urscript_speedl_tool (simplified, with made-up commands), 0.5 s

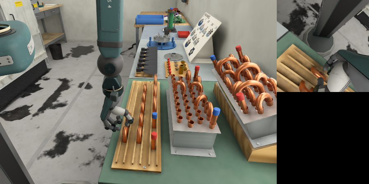R -51 436 457, 59 80 -10, -79 60 14, 14, tips 17 27 106, 17 67 107, 6 43 74. Base. Camera 468, 0 53 85, 100 1 0

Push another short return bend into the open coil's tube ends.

speedl(in_tool([0.000, 0.000, 0.022, 0.00, 0.00, 0.00]), a=5)
rq_move(244)
set_thumb([0.000, 0.005, 0.000])
set_index([0.002, -0.012, 0.000])
set_middle([0.000, 0.000, 0.000])
set_base([0.000, 0.000, 0.000])
